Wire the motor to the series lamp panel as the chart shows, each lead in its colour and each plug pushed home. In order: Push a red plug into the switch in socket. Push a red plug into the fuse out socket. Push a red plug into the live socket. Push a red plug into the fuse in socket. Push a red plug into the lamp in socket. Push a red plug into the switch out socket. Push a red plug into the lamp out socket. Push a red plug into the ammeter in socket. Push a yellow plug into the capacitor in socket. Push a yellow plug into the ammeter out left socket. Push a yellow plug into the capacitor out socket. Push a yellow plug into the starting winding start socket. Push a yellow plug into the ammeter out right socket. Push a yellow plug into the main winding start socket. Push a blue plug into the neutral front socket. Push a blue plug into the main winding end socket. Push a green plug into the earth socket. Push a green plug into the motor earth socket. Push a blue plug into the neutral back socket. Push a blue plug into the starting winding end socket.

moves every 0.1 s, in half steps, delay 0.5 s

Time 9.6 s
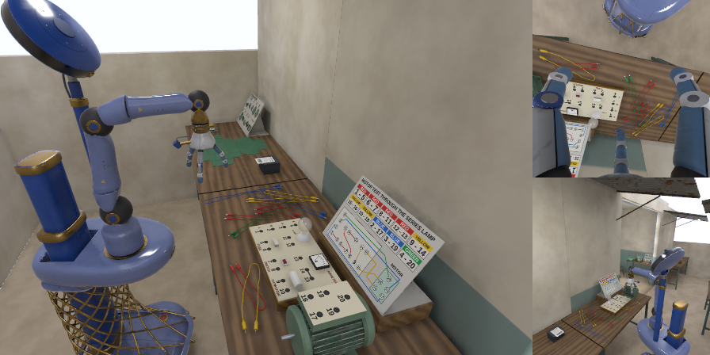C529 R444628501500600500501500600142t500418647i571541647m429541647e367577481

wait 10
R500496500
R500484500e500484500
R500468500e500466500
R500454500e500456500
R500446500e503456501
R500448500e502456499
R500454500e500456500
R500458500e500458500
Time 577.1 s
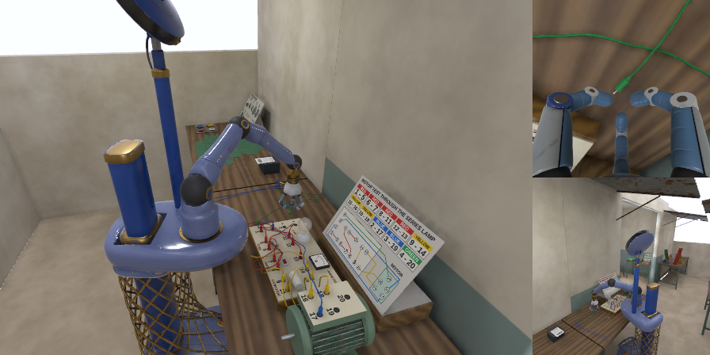C529 R533716569500600500594500533028t500478633i519511633m481512633e476601543

hold
hold
hold
hold
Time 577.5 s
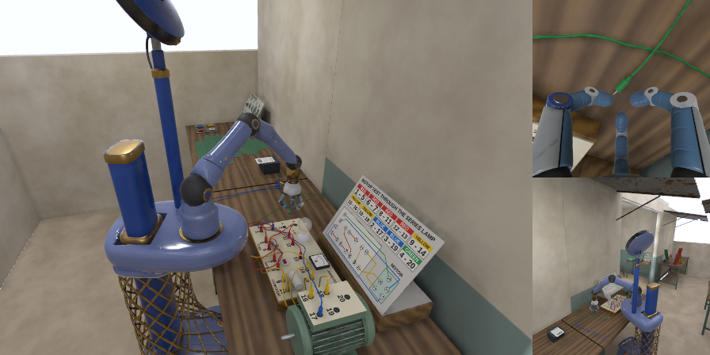C529 R533715569500600500594500533028t500478633i519511633m481512633e486596534

R500510504
R498522510500498500500
R497534515
R495542516
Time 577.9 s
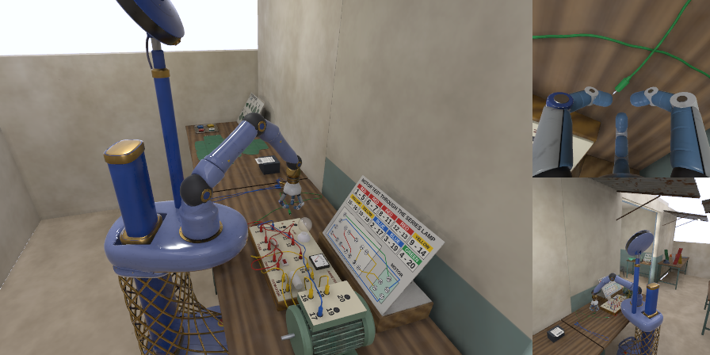C529 R533715569500600500594500533028t500478633i519511633m481512633e489596532

R498540513
R499534507502498499500
R499524503
R498516501
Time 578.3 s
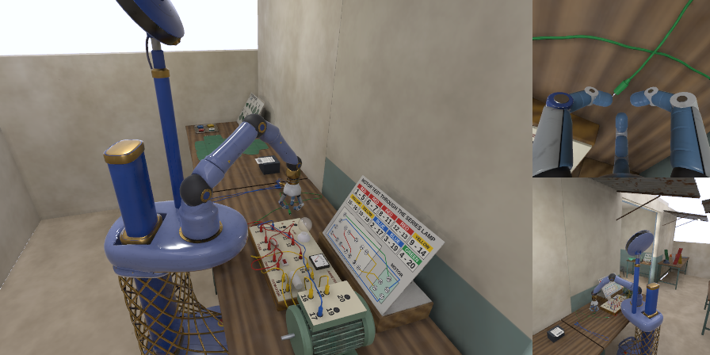C529 R533719570500600500594500534028t500478633i519511633m481512633e489599533

hold
R500510500
Rm499500501
R499510498
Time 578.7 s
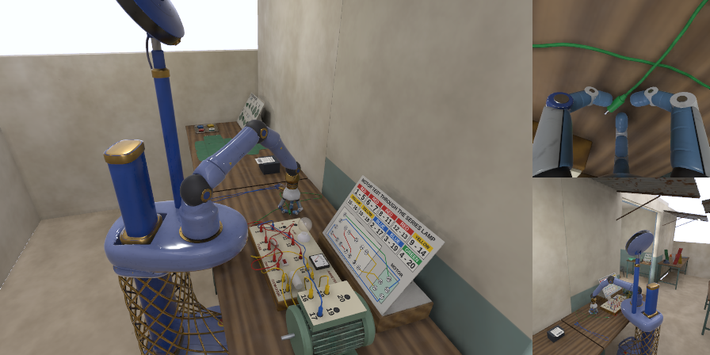C529 R532727573500600500594500534028t500478633i519511633m481512633e491605535

Rt500502501i498499501m502499501
R499506498t500508501i494496501m507496501
R499504498t500503501i497498501m503498501
Rt500506496i491495494m509495494
R499504498t500513491i482490486m517490486
Rt500517488i478487481m521487481
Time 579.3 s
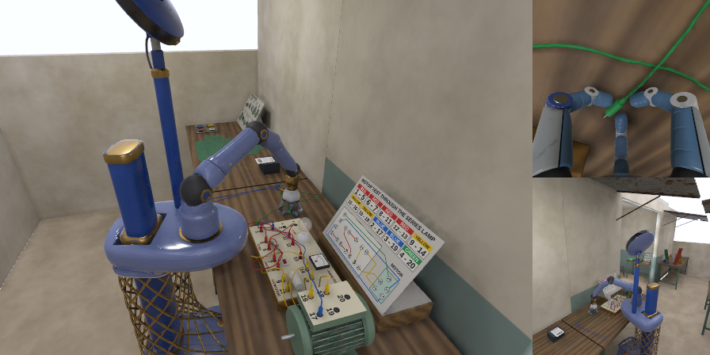C529 R532727573500600500594500534027t500479632i519511632m481511632e491605535

Rt500516490i484489486m516489486
Rt500515491i487490489m513490489
Rt500512494i490492493m509492493
R500498500
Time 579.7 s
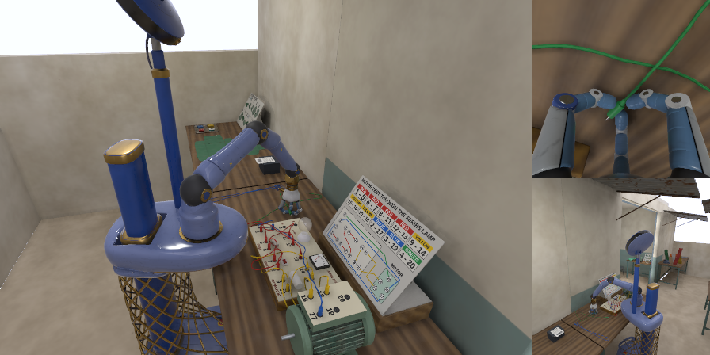C529 R532727573500600500594500534013t500485630i511507629m488508630e491605535

R500496500t500512493m510491492
R500488500i490491492
R500478500
R500458500t500512493i490491493m509491492
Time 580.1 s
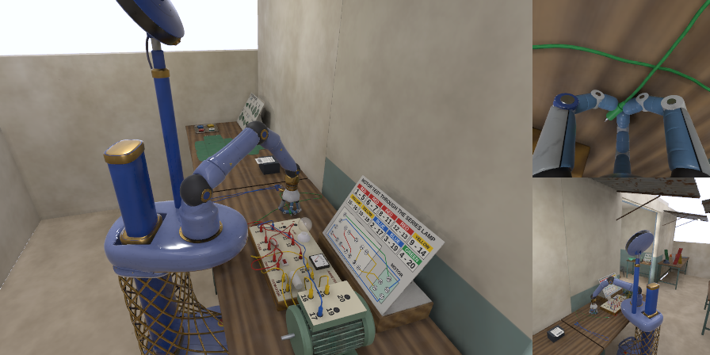C529 R532727573500600500594500534006t500486630i507507628m493507628e491605536

R500438500i491492493
R500440500t500511494m508492493
R500454500t500512493m509492492
R500476500t500511494i492493494m507492494
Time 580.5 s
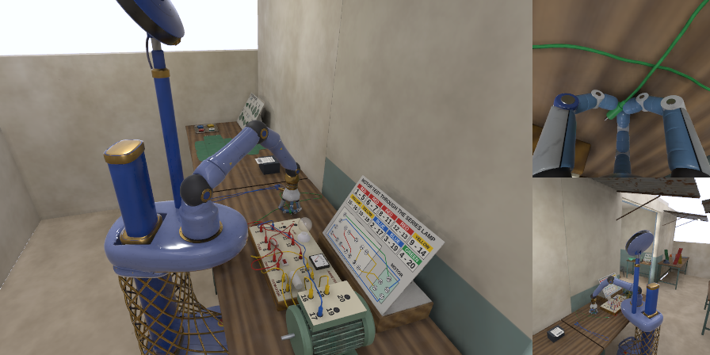C529 R532726573500600500594500534006t500486631i507507629m494507629e490604535

Ri493493495m507493494
Rt500510494m507493495
Rm506493495
R502498499500502500500t500509494i494494495
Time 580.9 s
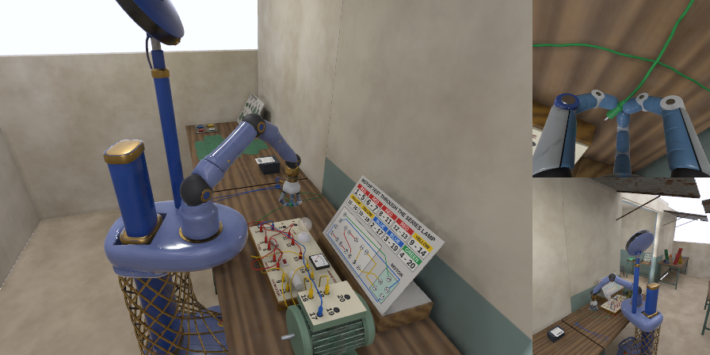C529 R532713573500600500594500534006t500486632i507507629m493507630e488596532

R506494494500510500500t500509495i495494496m505494496
R514486488500518500500
R527474479500536500500
R539462470500552500500i495494496
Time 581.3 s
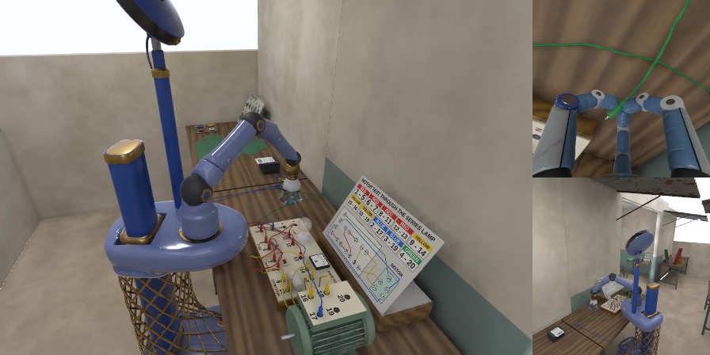C529 R532712573500600500594500534007t500486633i507507630m493507630e487595532

R548452463500566500500
R554446457500574500500i494494495
R557444454500578500500t500510494i493493495m506493495
R554444453500578500500m507493494
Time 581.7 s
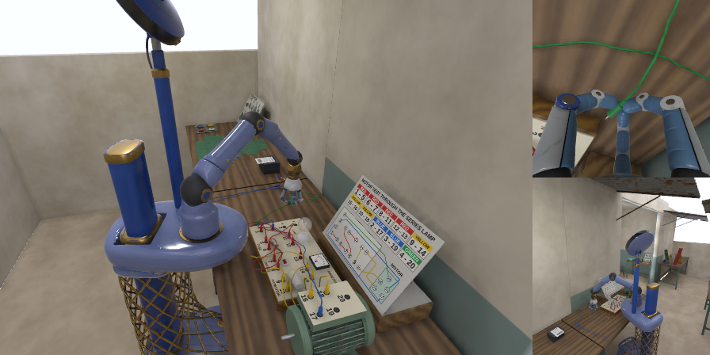C529 R535709570500600500598500520007t500486633i507507630m493507631e488594531

R549450447500578500500
R540458440498578501500m506493495
R527470431497578499500
R517480425495576496500i494494495
